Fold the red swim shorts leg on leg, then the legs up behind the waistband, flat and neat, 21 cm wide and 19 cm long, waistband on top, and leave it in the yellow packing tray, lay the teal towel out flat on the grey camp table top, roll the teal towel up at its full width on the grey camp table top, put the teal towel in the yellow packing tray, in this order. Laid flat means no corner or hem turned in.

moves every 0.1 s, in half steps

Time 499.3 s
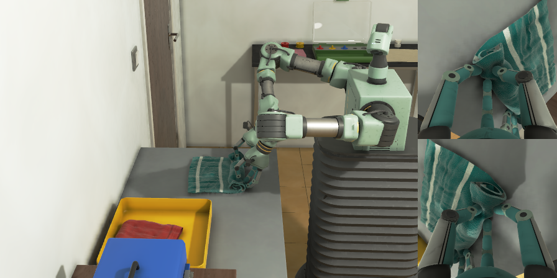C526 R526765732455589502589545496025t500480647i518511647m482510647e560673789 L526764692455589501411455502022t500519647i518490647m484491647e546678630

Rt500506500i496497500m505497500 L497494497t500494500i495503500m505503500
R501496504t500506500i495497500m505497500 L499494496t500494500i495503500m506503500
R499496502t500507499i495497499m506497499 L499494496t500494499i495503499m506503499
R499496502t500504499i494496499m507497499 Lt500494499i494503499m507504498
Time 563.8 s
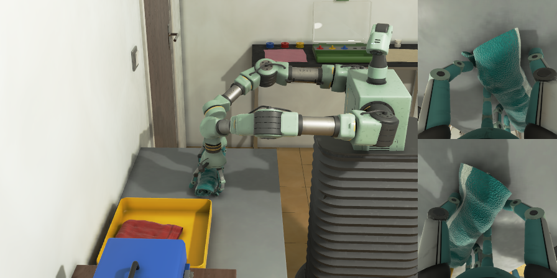C526 R499765723500600500599500489073t500441653i533519647m467519647e553682764 L498765687500600500400500498091t500586645i533481647m468481647e544680639

Rt500513499
Rt500511498
Rt500511497
Rt500511497
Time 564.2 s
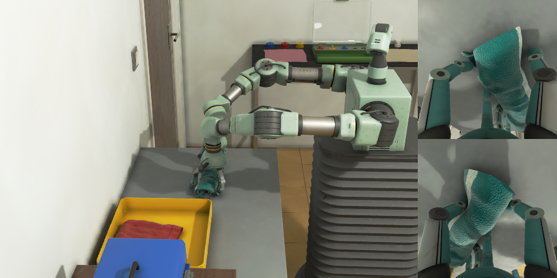C526 R499765723500600500599500489064t500456650i533519647m467519647e553682764 L498765687500600500400500498091t500586645i533481647m468481647e544680639

Rt500510496
hold
hold
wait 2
Lt500492502
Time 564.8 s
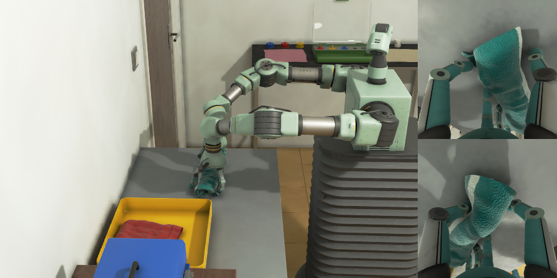C526 R499765723500600500599500489058t500464647i533519647m467519647e553682764 L498765687500600500400500498091t500586645i533481647m468481647e544680639

Lt500475507
Lt500474507
Lt500476504
Lt500484500
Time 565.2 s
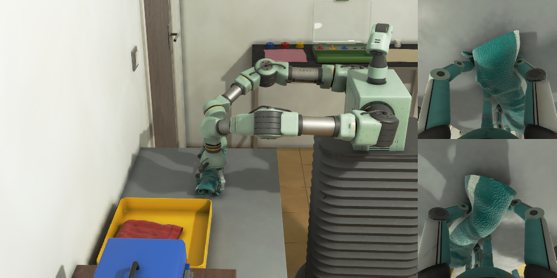C526 R499765723500600500599500489058t500464647i533519647m467519647e553682764 L498765687500600500400500498072t500557652i533481647m468481647e544680639

Lt500488499
Lt500489498
Lt500489497
Lt500489496
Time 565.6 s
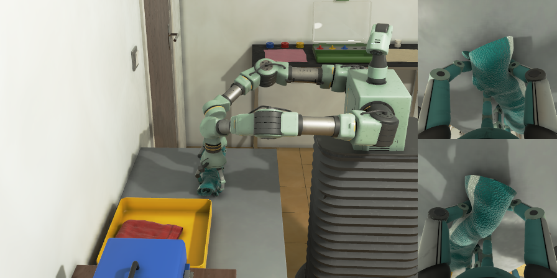C526 R499765723500600500599500489058t500464647i533519647m467519647e553682764 L498765687500600500400500498062t500543650i533481647m468481647e544680639

Lt500491496
hold
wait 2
R502494501 L502494499
R502492501 L502490499
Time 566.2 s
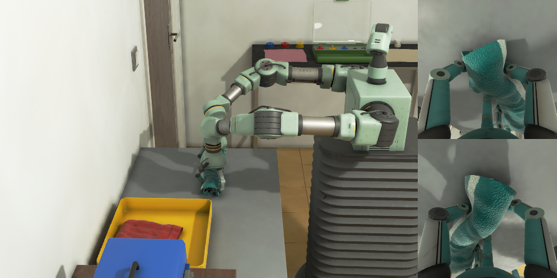C526 R499765723500600500599500489058t500464647i533519647m467519647e553682764 L498765687500600500400500498058t500536647i533481647m468481647e544680639

R502486501 L502484499
R504482501 L502482499
R504478501 L502478499
R504476501 L502476499
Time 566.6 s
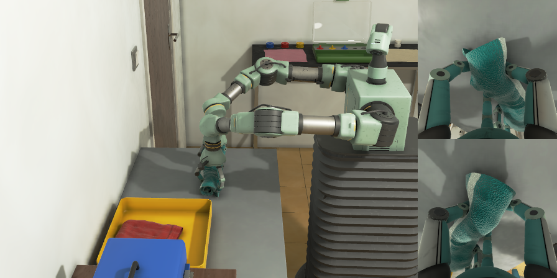C526 R499763723500600500599500489058t500464647i533519647m467519647e553680764 L498763687500600500400500498058t500536647i533481647m468481647e545678639

R502474501 L502474501
R502474501 L502474501
R502474501 L502476499
R504476501 L502476499
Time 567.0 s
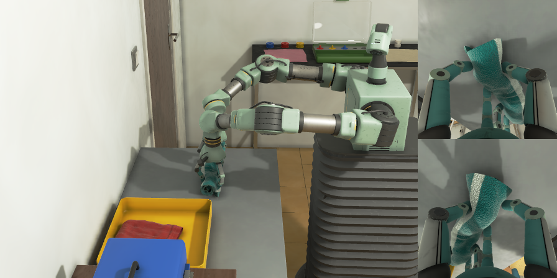C526 R499759724500600500599500489058t500464647i533519647m467519647e553678765 L498759687500600500400500498058t500536646i533481647m468481647e545676639

R504476499 L502478499
R502478499 L502478499
R502482501 L502482499
R502486501 L502486499
